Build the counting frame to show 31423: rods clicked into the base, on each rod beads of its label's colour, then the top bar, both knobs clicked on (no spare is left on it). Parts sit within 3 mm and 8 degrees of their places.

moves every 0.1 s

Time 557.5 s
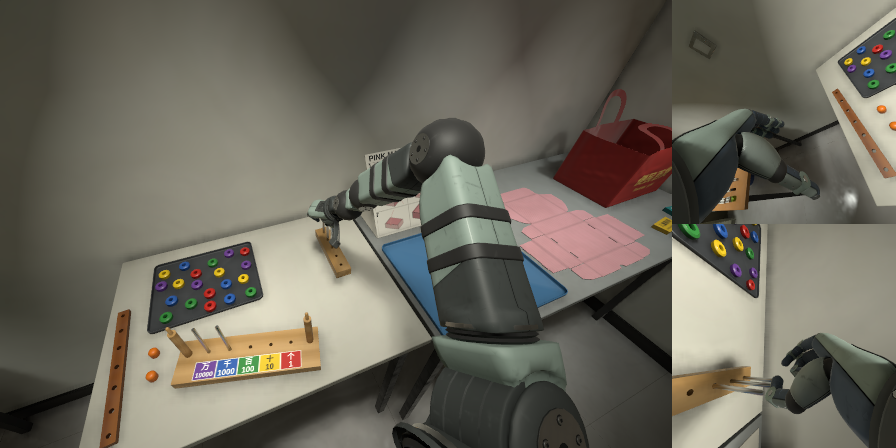C542 R490634398514589544412491546010t514524591i514555592m506537562r491534555e536543326 L366600274500600500572500431081t513510603i518411604m503411605r489410602e407520197 E462542

R520508525
R511505513
hold
hold
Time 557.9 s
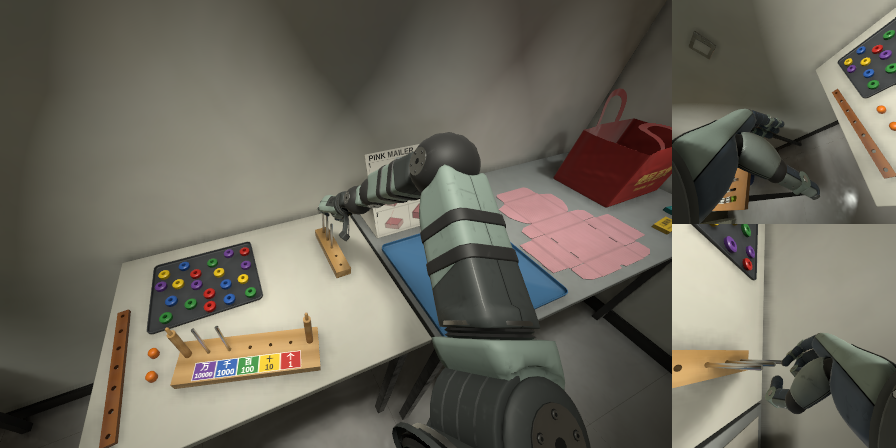C542 R495637405514589544413491548010t514524591i514555592m506537562r491534555e537548328 L366600273500600499572500431081t513510603i518411604m503411605r489410602e406520197 E462542

hold
hold
hold
R499499498
hold
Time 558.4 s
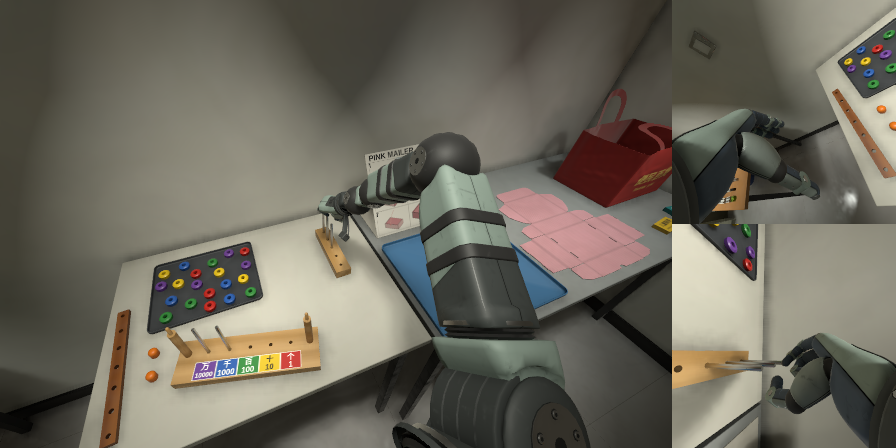C542 R495637405515589544413491548010t514524591i514555592m506537562r491534555e537548328 L366600274500600500572500431081t513510603i518411604m503411605r489410602e406520197 E462542

R499499498
hold
hold
hold
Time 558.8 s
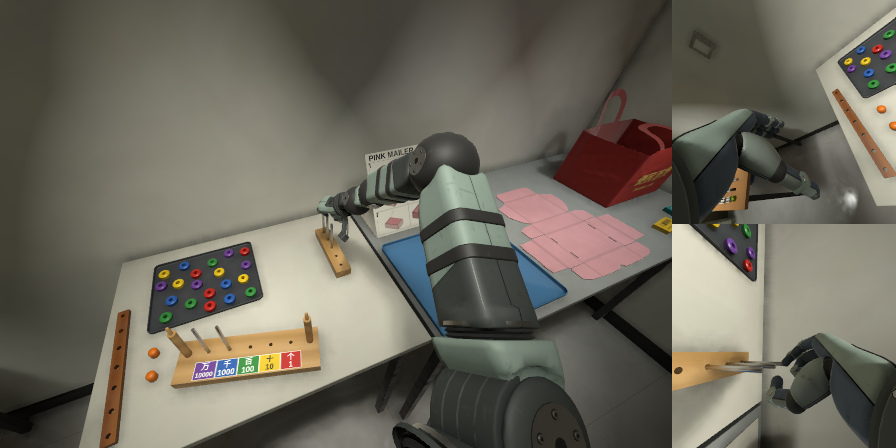C542 R495637405514589544413491548010t514524591i514555592m506537562r491534555e537548328 L366600274500600500572500431081t513510603i518411604m503411605r489410602e407520197 E462542

R500508499
R500517498
R500521498
R501518499t501501500i501498500
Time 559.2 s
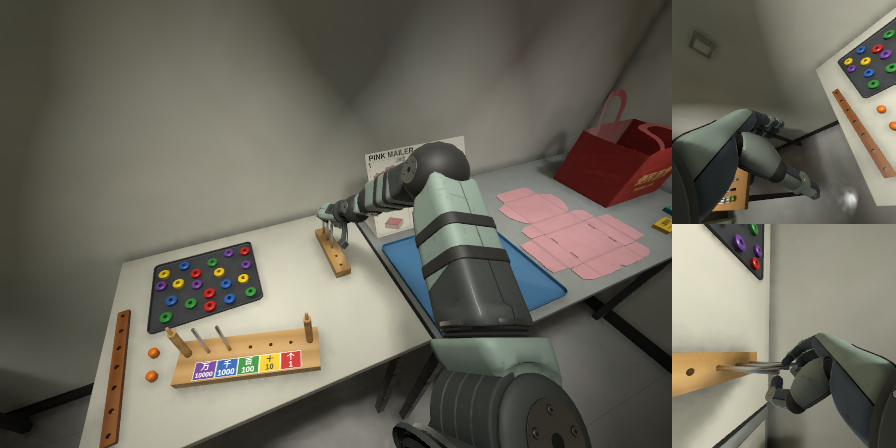C542 R494644405515589544413491548010t514524591i514555592m506537562r491534555e535552330 L366600274500600500572500431081t513510603i518411604m503411605r489410602e407520197 E462542

R501511499t501505500i501494500
R500504499
R500500499i500494500
Ri501494500
